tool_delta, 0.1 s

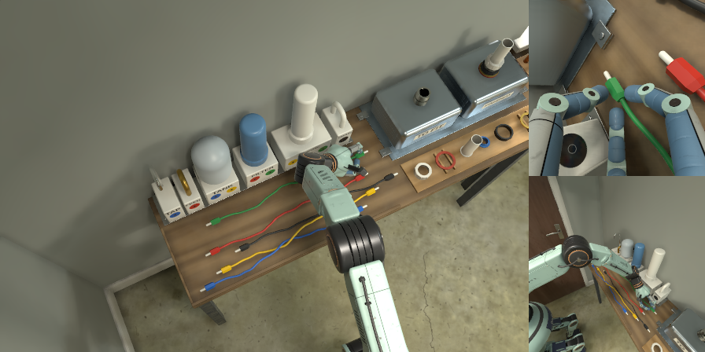R 267 1395 612, 61 66 44, -53 75 -38, 21, tips 0 -19 147, 16 9 147, -16 9 147. Base. Camera 1414, 0 93 36, 100 1 0

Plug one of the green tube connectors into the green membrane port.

R500504505500500500491t500505500i496498500m504498500 B500500500
